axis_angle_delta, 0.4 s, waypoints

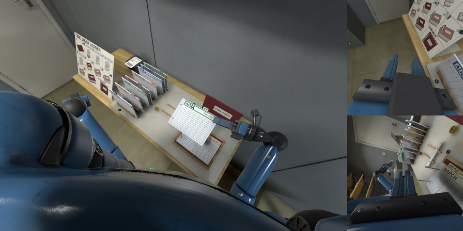R 413 -85 226, 25 95 -21, 38 -29 -88, 4. L 350 601 204, 47 67 -58, 70 -68 -21, 36. Base. Head 17 60. Camera 94 19 741, 48 14 -86, 29 -96 0

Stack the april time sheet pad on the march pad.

right position: -2.4 -6.1 -2.9; rotation: 0.30 0.95 -0.09 24.6; gripper: 0.0
base: 0.0 0.0 0.0
